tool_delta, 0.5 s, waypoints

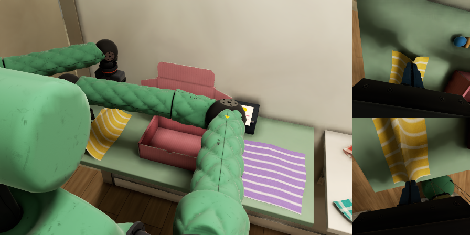R -339 795 819, 0 100 1, 94 0 -35, 2. L -259 795 1046, 1 100 0, 94 -1 -34, 3. Base. Camera 1689, 0 66 75, 100 0 0

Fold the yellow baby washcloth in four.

R501539449500500500498 L501540450500500500502 B500500500
